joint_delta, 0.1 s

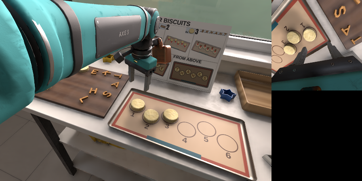R joints 4 -1 101 0 79 22, 647 -46 95, 0 -1 -100, 43 90 -1, 69. Camera 204 -164 448, 73 21 -65, 32 -95 4

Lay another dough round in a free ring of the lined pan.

R435519480507500591500
